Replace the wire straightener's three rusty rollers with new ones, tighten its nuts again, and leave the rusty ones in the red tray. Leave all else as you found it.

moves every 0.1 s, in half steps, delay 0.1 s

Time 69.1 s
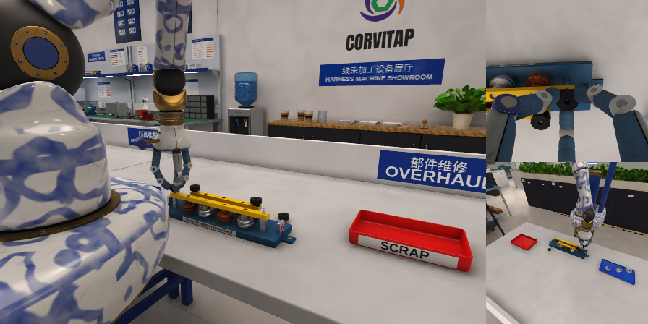C513 R457551423500600500446500584019t500483646i515509646m485508646e474423376

R499496498500382500500
R499496498500382500500e547522492
R499498498499380498500
R501498497499382498500
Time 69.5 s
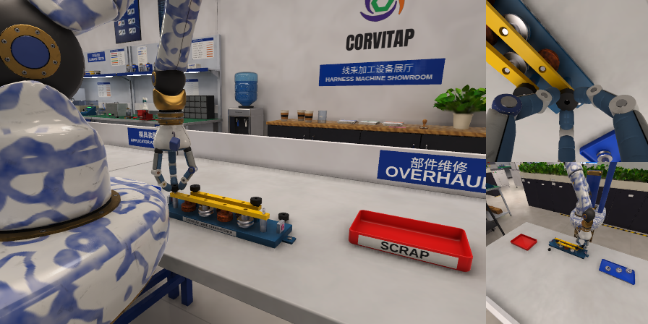C513 R457551424500600500401500510019t500482646i515509646m485508646e483427375

R501496497498380501500
R501496497498382501500
R501500497500382500500e541532493
R499502498500380500500
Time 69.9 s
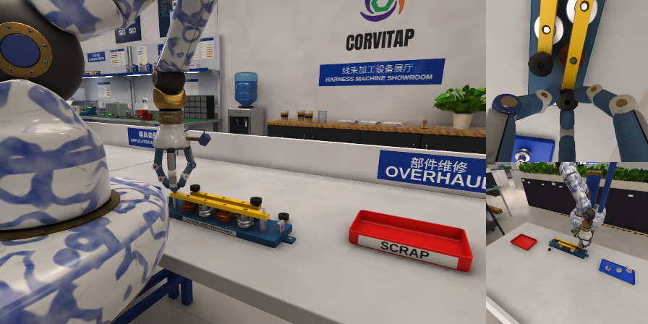C513 R457550423500600500430500429019t500483646i515508646m485509646e491433373

R499500498498382501500
R502500499498382501500
R502500499500390500500
R500500500500430500500e518520495
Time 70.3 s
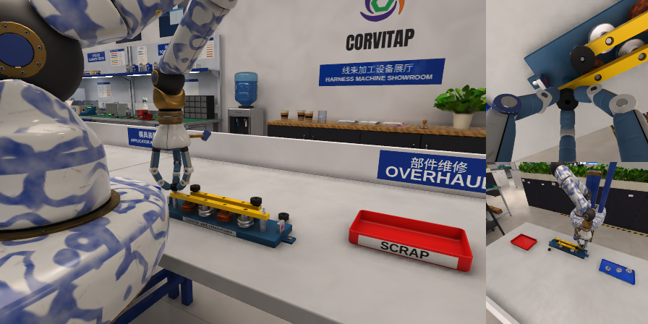C513 R457550423500600500512500401019t500483646i516508646m486509646e499440372

R500500500500476500500
Rt500512494i481491489m517493491
Rt500510495i483492491m515494493
R502498499t500510496m514494493
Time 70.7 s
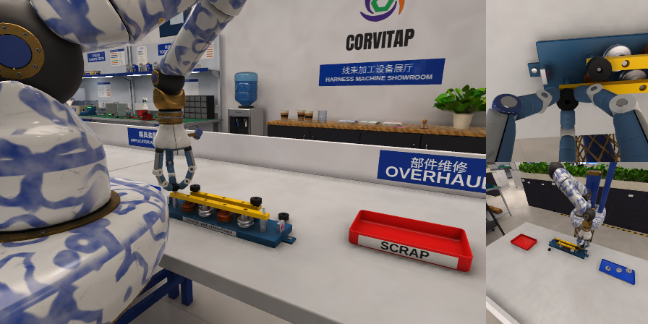C513 R457550423500600500542500409019t500483646i516508646m486509646e501443372

R500488500
R500478500500506500500t500511495i482491490m515494492
R505472508500536500500t500510495i483492491m514494493
R514472522500568500500
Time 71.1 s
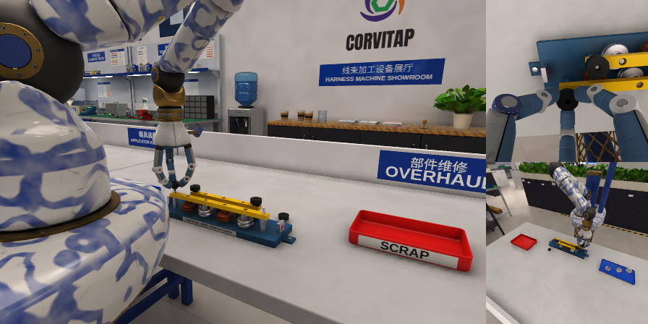C513 R457548423500600500540500408019t500482646i516508646m486509646e501441371

R525480543500592500500t500511495i482491490m515493492
R537490562500604500500t500512495i480490489m517492491e483498522
R543504572502608499500t500514493i478489487m519491489e485512533
R542522570502602499500i477489486m520491489
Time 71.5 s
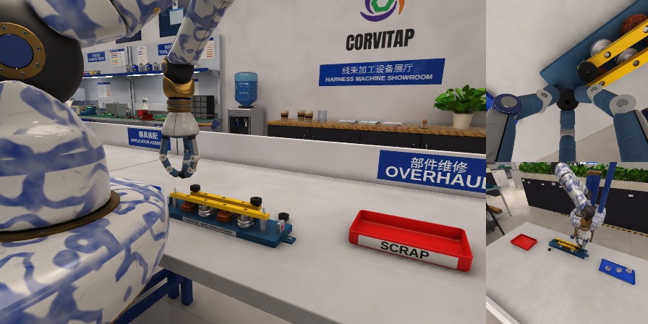C513 R462543432500600500477500403019t500482646i516509646m486509646e497438372

R533548555502564499500
R524568542502524499500i478489487
R515576524502504499500
R506572510
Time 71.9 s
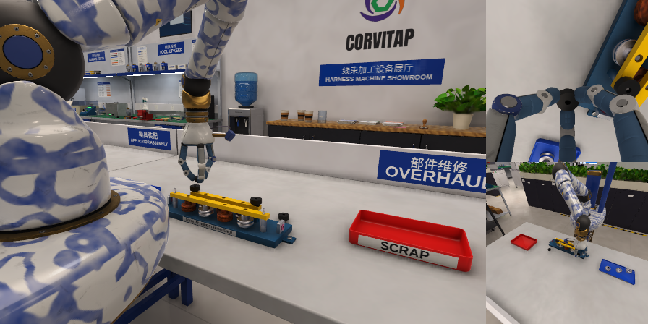C513 R469553445500600500433499425019t500483646i516509646m486509646e496446381

R501554502
R500534500
R499516498t500511495i481490489m517492491
Rt500509496i484492491m514494493
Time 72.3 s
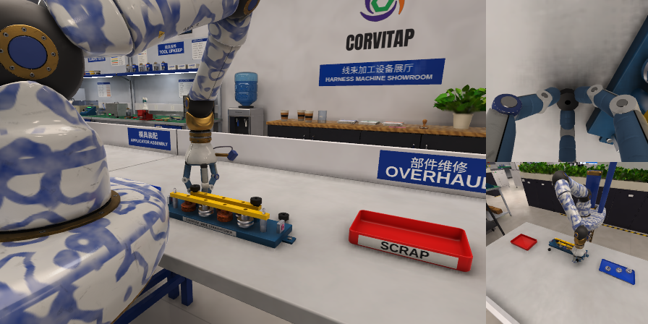C513 R470565446500600500433500426019t500483646i516509646m486509646e496453386

Ri483492491m515494493
Rt501512495i480490489m517492491
Rt500509496i484492491m514494493
R500502500500498500500t500503499i494497498m505498498
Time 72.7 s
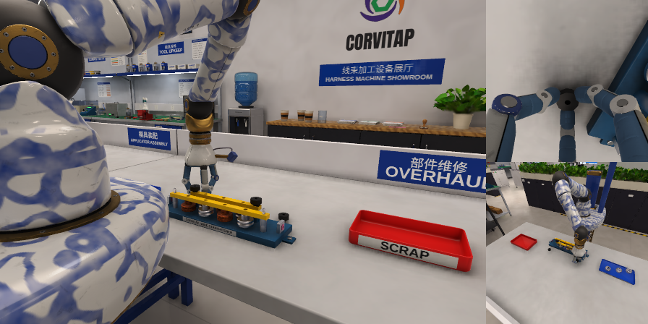C513 R470565446500600500433500426019t500483646i516509646m486509646e496453387

R500502500500496500500t500499500i501500500m499500500
Rt500499500i501501500m499501500
R499502498500502500500t500498500i501501500m499501500
R499500498500500500500t500498500i502501500m498501500
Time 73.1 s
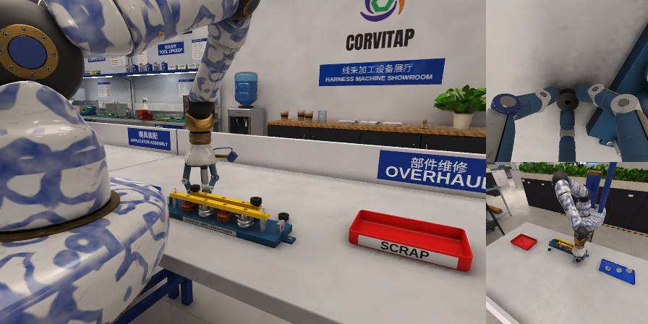C513 R470565446500600500434500425022t500481646i517510647m484510647e496453387

R500496500t500494500i505503500m494503500
R500484500
R500468500500508500500
R501450497500544500500i501501500e494466483
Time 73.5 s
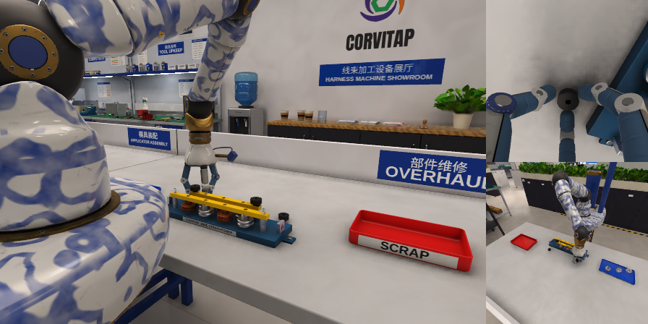C513 R470564446500600500434500425032t500476646i521512647m480512647e496452386

R503438493500580500500
R507436481500600500500
R509440470498610501500
R514450458498614501500
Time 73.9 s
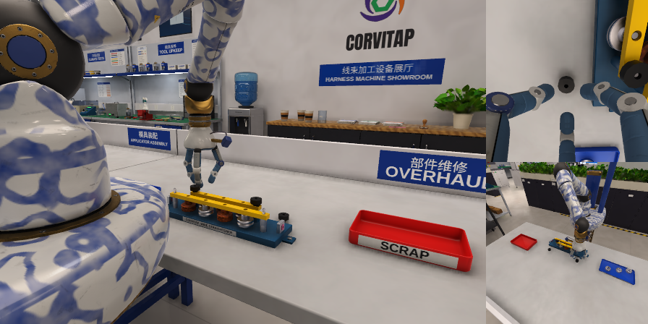C513 R471552444501600501406501466035t500475646i522513647m478513647e493441381

R519462445500616500500
R524474430500616500500
R528484421500614500500
R532494416498614501500
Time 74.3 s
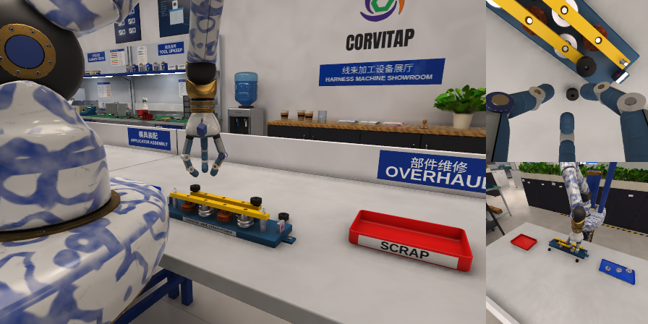C513 R475544432501600501413500550035t500475646i522513647m478513647e485427372

R531502414498614501500e476462458
R527508423500614500500
R521512437500614500500
R515516457498614501500
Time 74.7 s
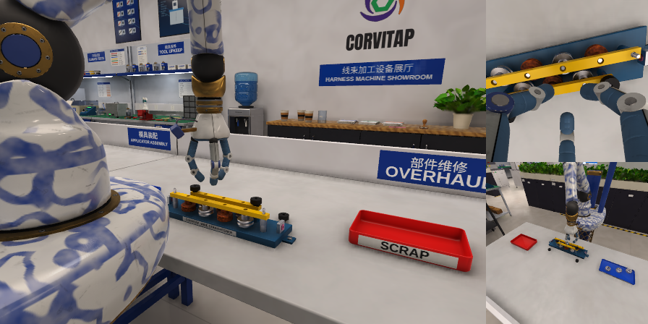C513 R481544415501600501482500598035t500475646i522513647m478513647e478418363

R512518474500608500500
R504512488500566500500
hold
hold
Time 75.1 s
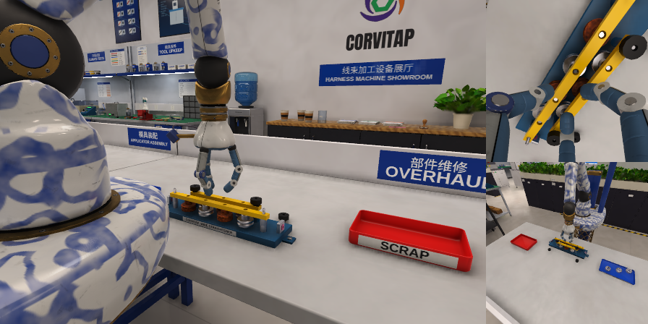C513 R484547408500600500551500586035t500475646i522513647m478513647e474416364

hold
R500514500500500500500
R500528500
R501528502
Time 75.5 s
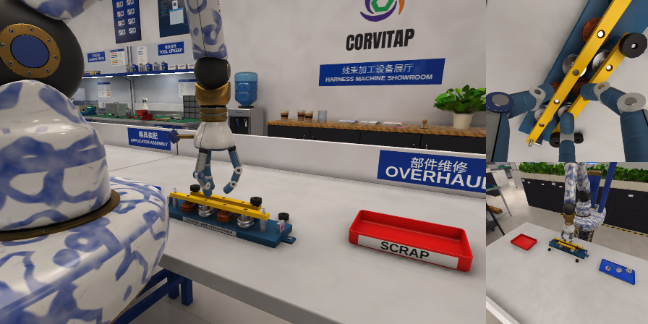C513 R484548408500600500552500586035t500475646i522513647m478513647e474417365

R500522500
R500512500
hold
hold
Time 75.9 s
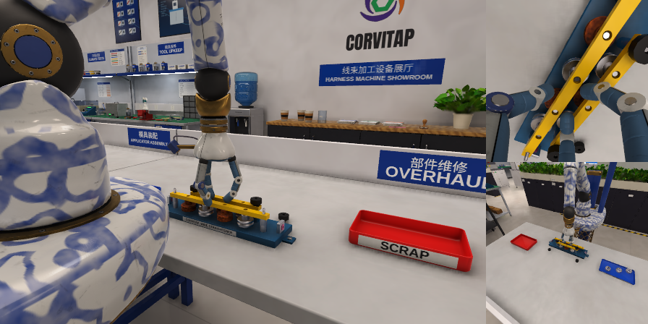C513 R484553408500600500552500586035t500475646i522513647m478513647e476420369

hold
Rt500506502i495497501m505497501
hold
Rt500506501i495497500
Rt500509499i494496499m506496499
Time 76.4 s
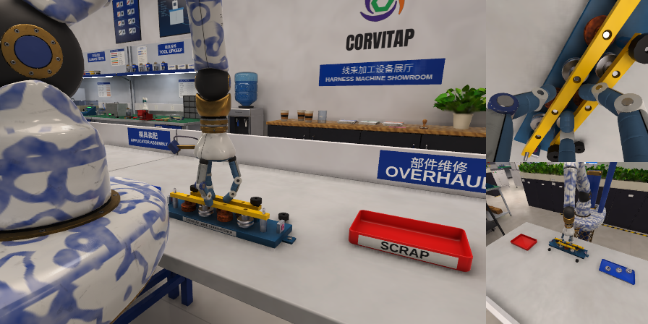C513 R484553408500600500552500586028t500479648i519512648m481511648e476420369

Rt500510498
Rt500510498
Rt500511497i497498499m503498499
Rt500511497i497497499m504497499
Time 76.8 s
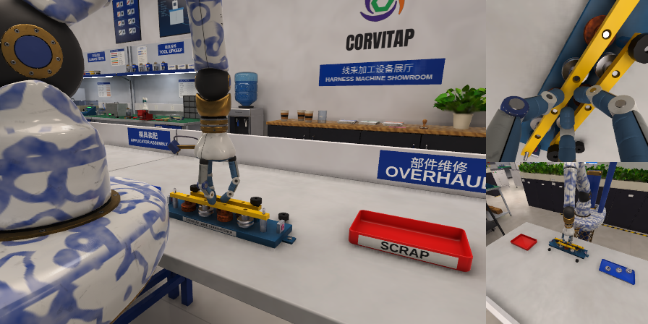C513 R484553408500600500552500586014t500489647i515509647m485509647e476420369

Rt500511496i496496498m505496498
Rt500512495i495494497m506493497
R500502500t500514493i494491496m506491496
Rt500515491i494489495m505488495
Ri495487495m505487495
Rt500516490i494487495
Rt500517489
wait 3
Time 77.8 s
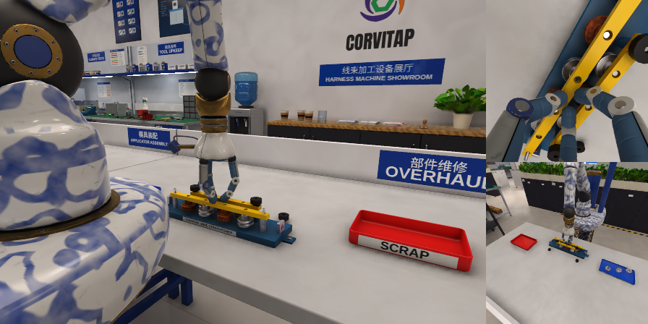C513 R484553408500600500552500586012t500492647i514510647m487510647e476419369

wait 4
R500490500
R500478500
R500468500
R501462502
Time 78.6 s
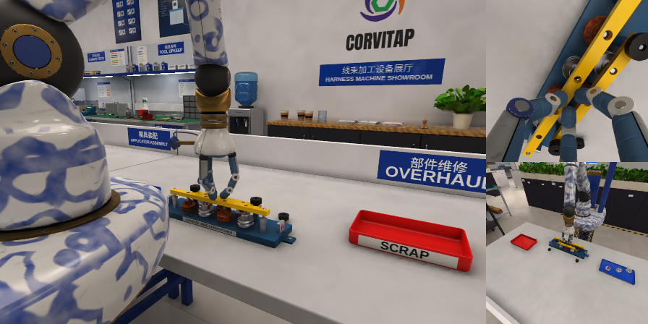C513 R484550408500600500552500586012t500492647i514510647m487510647e475418367

R504460507
R510462515
R521472536
R536480560
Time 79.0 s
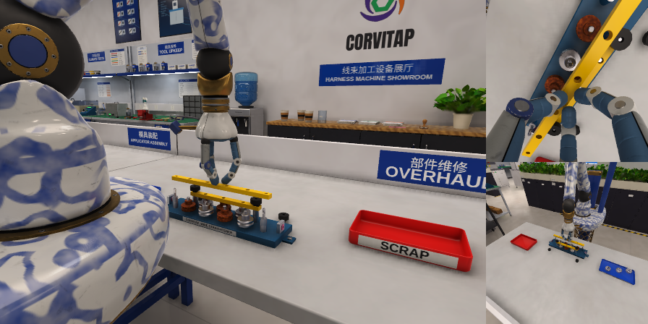C513 R485542411500600500552500586012t500492647i514510647m487510647e473415362

R550490582
R557500594e545548548
R555514590
R549530580
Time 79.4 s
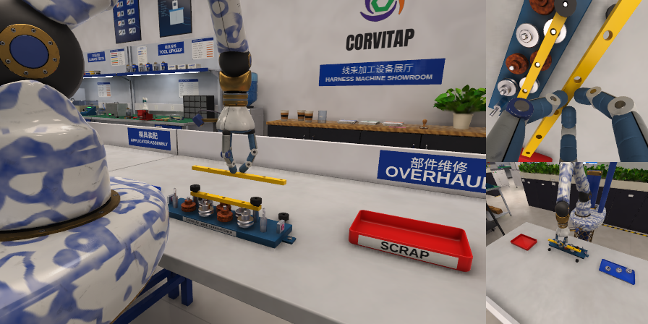C513 R496540429499600500552501586012t500492647i514510647m487510647e479422369

R537552562
R528570544
R516578525
R508576512
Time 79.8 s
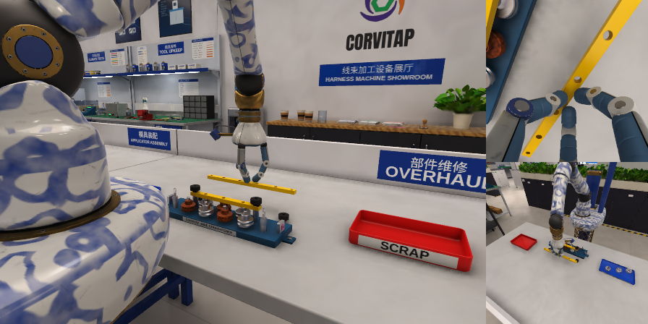C513 R503553441499600499552501585012t500492647i514510647m487510647e487435381

R500556504
R500536500
R499518498
hold
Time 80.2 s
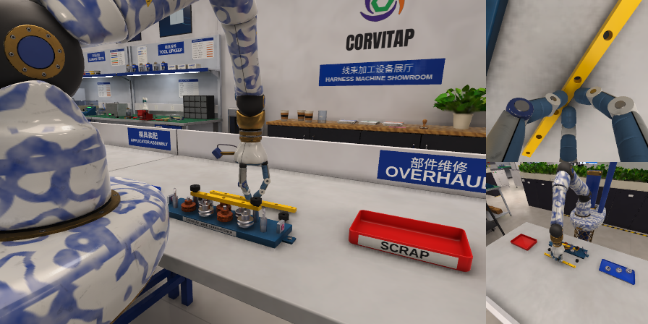C513 R504564442500600500552500585012t500492647i514510647m487510647e489443386

hold
hold
R500500500500498500500t500509495i500499499m500499499
R500500500500496500500t500499500i499500500m501500500
R500498500500498500500i501500500m499500500
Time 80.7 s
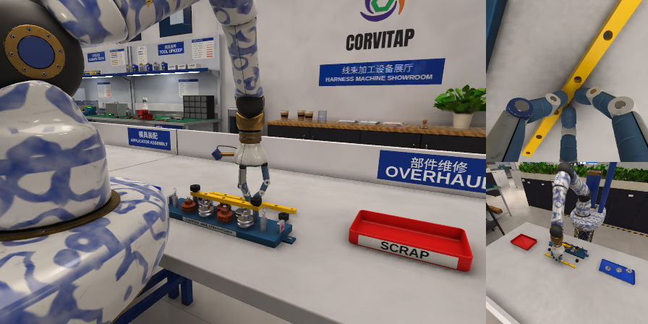C513 R504564442500600500551500586012t500492646i514511648m487511647e489443386

R500498500500502500500t500497501i502500500m498500500
R500498500500500500500t500497500i503501500m497501500
R500498500t500496500i503502500m497502500
R500484500t500488500i507503500m493503500
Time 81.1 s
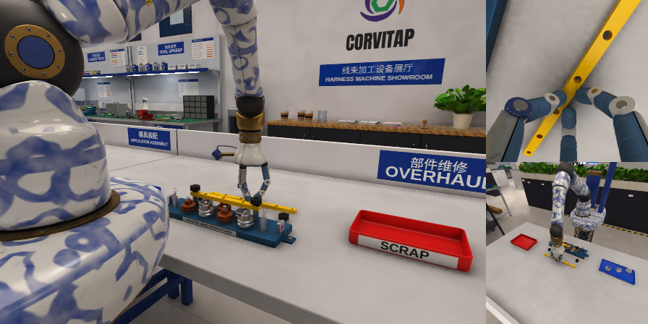C513 R504564442500600500551500586015t500490647i515511647m485511647e489443386

R499468498500508500500t500485500i509503499m491503499
R498452497500542500500i506502499m493501499
R493442497500578500500i502500499m497500499
R484440494500600500500i500499500m500499500e458456489
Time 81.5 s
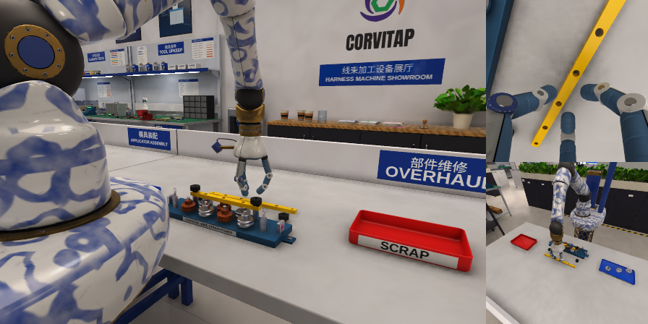C513 R504558442500600500562500579035t500476646i523514647m478514647e487439384

R473446487500610500500e453456490
R462456481500612500500
R448466478500612500500
R435478473498614501500
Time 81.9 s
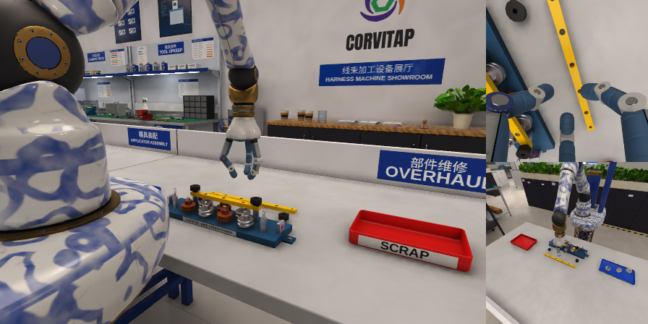C513 R498546439500600501599500512036t500474646i523513647m478513646e476429382

R427488468498614501500
R425494467500614500500
R424500466500614500500
R433504469500614500500
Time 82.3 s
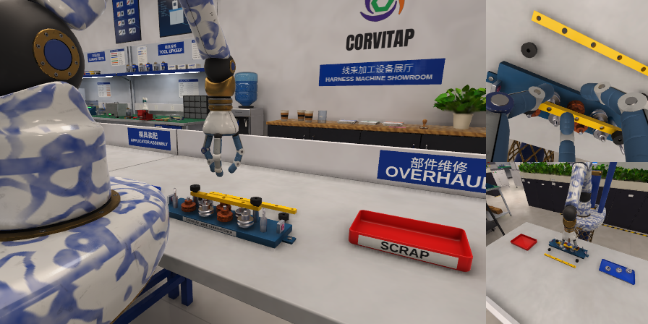C513 R483543433500600500574500433036t500474646i523513647m478513646e461422381

R443508474500616500500
R458510482498614501500
R473512487498604501500e451506512
R487508494500564500500e464508511
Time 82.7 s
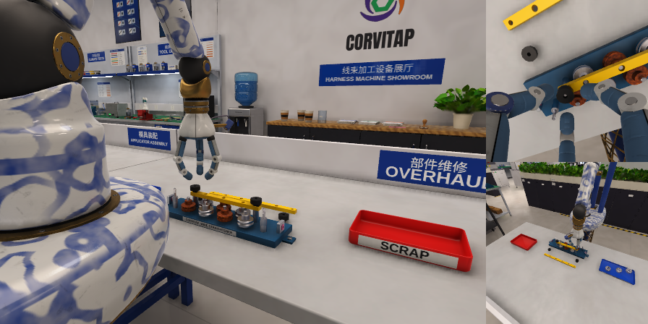C513 R470545427500600500496500400036t500474646i523513647m478513646e448419380

R497502499500522500500e484504505
hold
R501500502500500500500
R500500500
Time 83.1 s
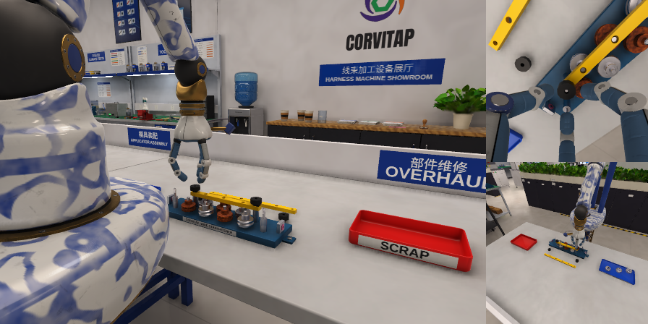C513 R469546426499600500468500405036t500474646i523513647m478513646e443420382

R500502500
R500514500
R500526500e491516520
R500528500e488518522
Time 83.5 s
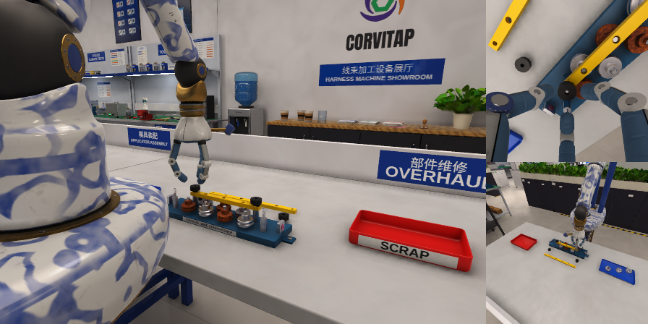C513 R468547426500600500468500405036t500474646i523513647m478513646e443421382

R500522500e492514517
R500512500e496508509
hold
hold
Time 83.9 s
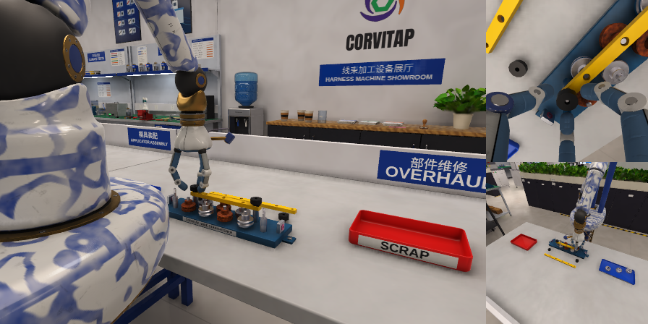C513 R468552426499600500468500405036t500474646i523513647m478513646e441424386

hold
R502500499500498500500t500504500i496497500m504498500
R500500500500496500500
R500498500500498500500t500504500i495497500m504498500
R500498500500502500500t500504500i495498500m504497500
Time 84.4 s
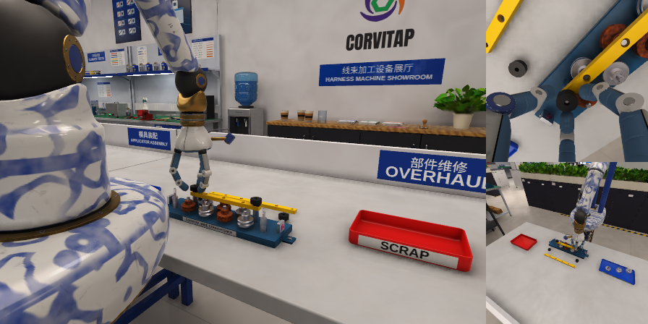C513 R468552426500600500469500405030t500477646i520511647m480512647e442424386

R499500498500500500500t500504500i495498500m504497500
R500500500500496500500t500504500i495497500m504497500
R500500500500494500500t500501500i499499500m501500500
R500500500500486500500t500507497i490494495m510495495
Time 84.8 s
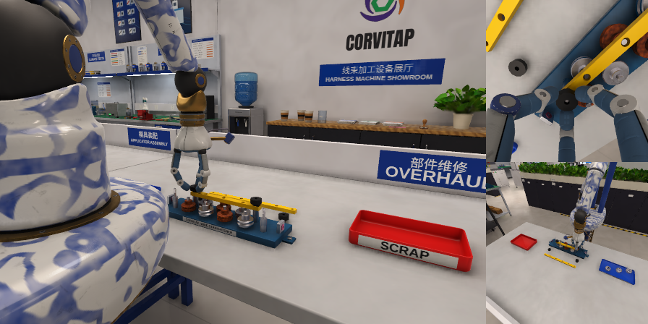C513 R468552426500600500470500405022t500481647i516510647m483510647e442424386

R500500500500448500500t500514493i481489488m519489488
R500500500500406500500t500520489i475485482m526486483
R500500500500386500500
R500498500500380500500t500518490i477485484
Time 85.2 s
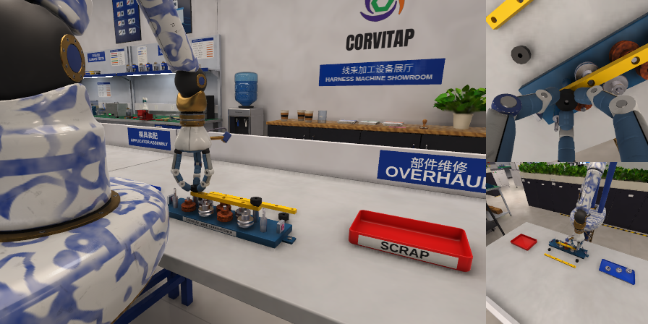C513 R468552426500600500508500400019t500483646i514510646m484508646e445423385

R500498500500380500500i478484484
R500498500498382501500
R500498500498382501500
R500498500500382500500
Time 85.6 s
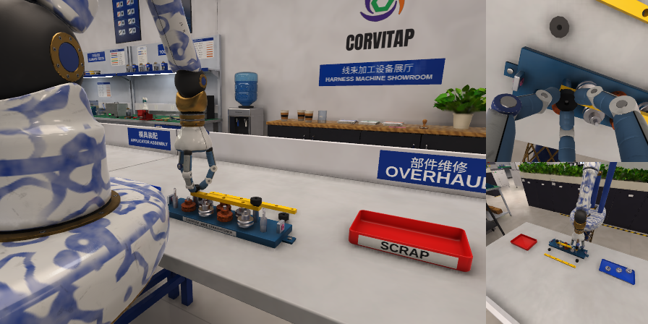C513 R469552426500600500583500444018t500483646i514510646m485509646e452422383

R499498498501382502500
R499498498500382500500
R500498500500382500500
R500498500498382501500i478483485m524487485e545502488
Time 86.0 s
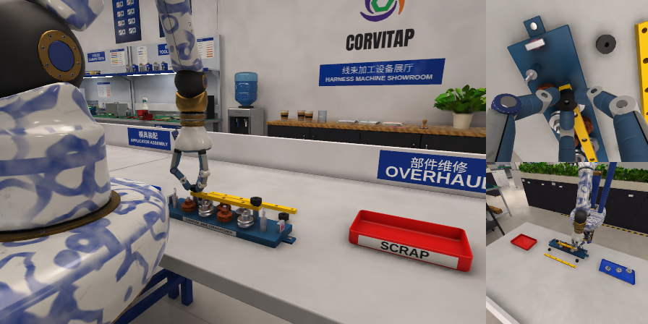C513 R469552426500600500596500529018t500483645i514510646m485509646e459422381

R499498498498382501500
R499498498500382500500
R499498498500382500500
R499498498498382501500
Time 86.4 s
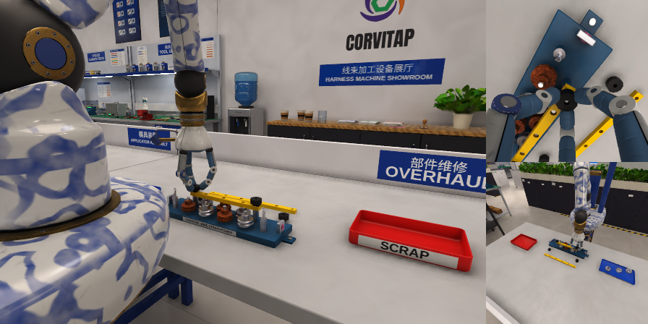C513 R469552426500600500537500593018t500483645i514509646m485509646e468423379

R499498498498382501500
R501498497500382500500i479483484
R502498499500380500500
R502498499498380501500
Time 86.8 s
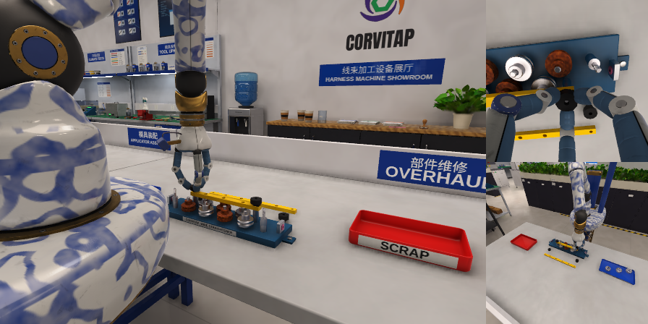C513 R469552426500600500452500588018t500483645i514509646m485509646e476424376

R500500500498384501500
R499498498500382500500e545520485
R501498497500382500500
R502500499500380500500
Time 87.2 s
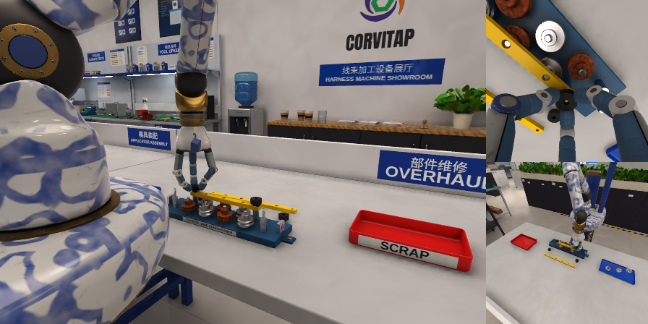C513 R469551426500600500401500517018t500482646i514509646m485509646e485428374

R502498499500380500500
R502498499500382500500
R500500500500384500500
R500498500500382500500
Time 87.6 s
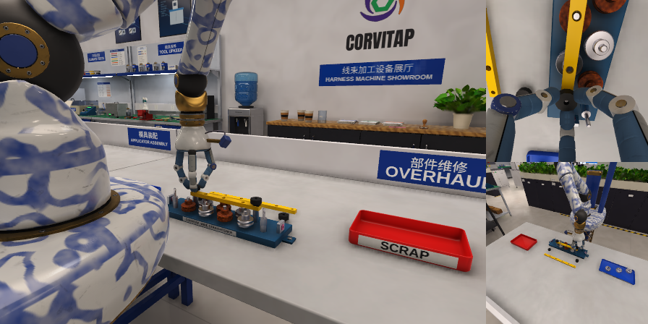C513 R469551426500600500425500434018t500482646i514509646m485509646e493433371

R500498500500380500500i479482484m523486485e539532487
R500500500500390500500
R500498500500430500500
hold
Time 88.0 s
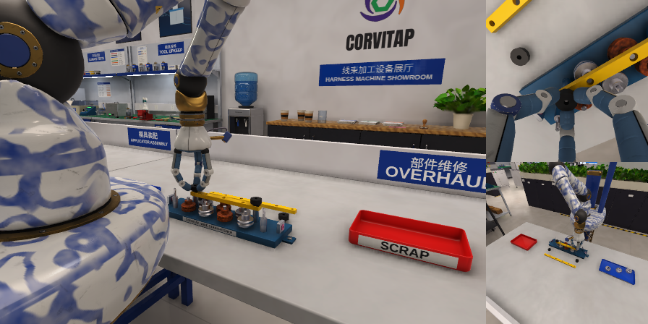C513 R469551426500600500502500400018t500482646i514508646m485509646e501440369

hold
hold
R500498500500504500500t500510495i489491493m512493493
R500498500500506500500t500501500i499500500m501500500
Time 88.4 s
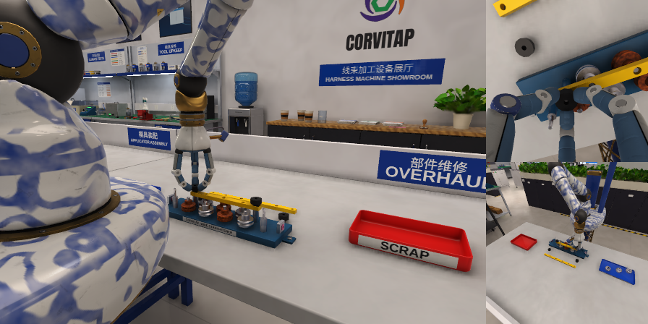C513 R469551426501600500513500401018t500482646i514508646m485509646e502440369

R500498500500508500500t500499500i501501500m499500500
R500498500500518500500t500498500i501501500m499501500
R500500500500556500500t500498499i501500499m499501499
R500500500500596500500t500498499i502501499m498501499
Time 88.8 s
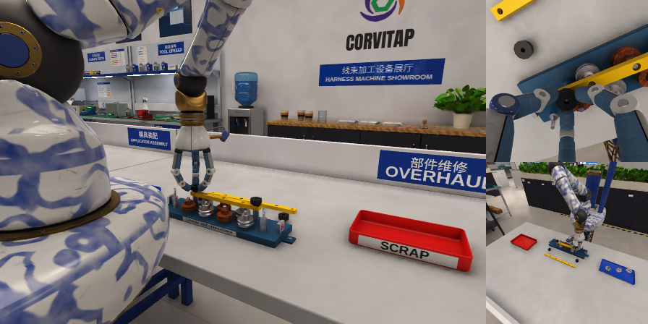C513 R469551426500600500505500400023t500480646i516510647m483510647e501439369

R500500500500614500500t500498500
R500498500500618500500t500499500i501501500
R500498500500618500500i502501500e468476509
R500500500500618500500t500500501i502501501m499501501
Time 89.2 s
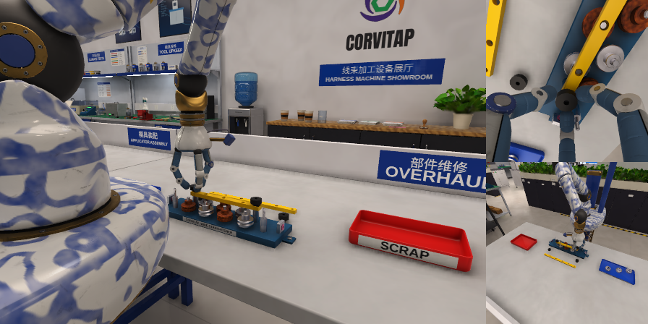C513 R469551426500600500432500426027t500478646i518510646m482511646e494434371

R500500500500618500500t500499501m498501501
R500498500500618500500
R500498500500618500500
R500500500500618500500
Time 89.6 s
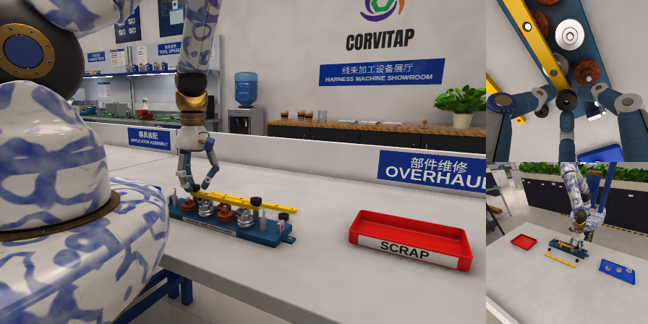C513 R469551426500600500400500506030t500477646i520511647m480512646e486429373

R500500500500618500500
R500500500500618500500
R500498500500618500500
R500500500500616500500e466490510
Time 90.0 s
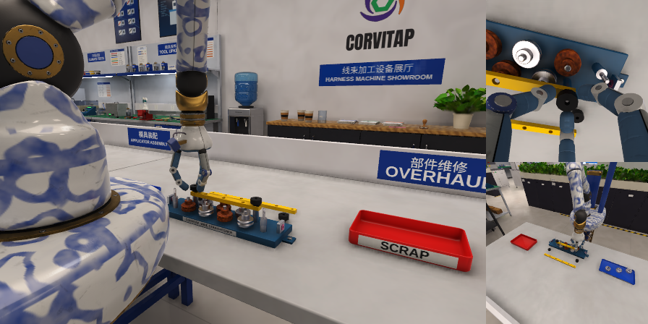C513 R469551426500600500442500582030t500477647i520511647m480512646e477425376

R500500500500618500500
R500500500500620500500
R500498500499618498500
R500498500500616500500
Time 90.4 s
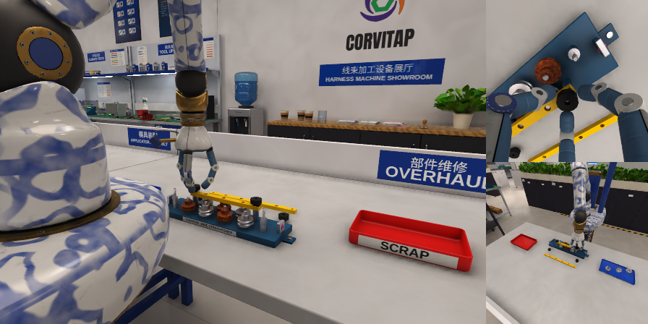C513 R469551426500600500527500596030t500477647i520511647m480512646e469423378

R500500500500618500500
R500500500500618500500
R500500500500616500500e469498508
R499500498500618500500
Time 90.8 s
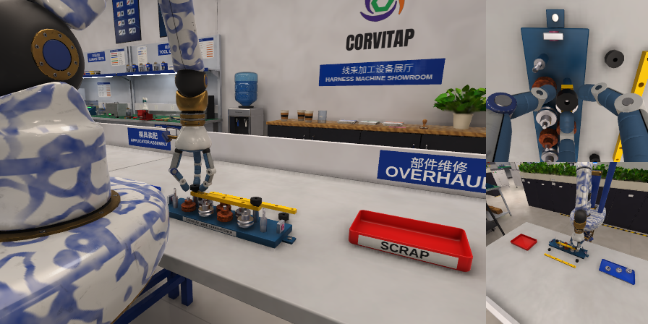C513 R469552426499600500592501540030t500477647i520511647m480512646e461422381

R500500500500620500500
R500498500501618497500
R500500500499618498500
R500500500500616500500e470502509
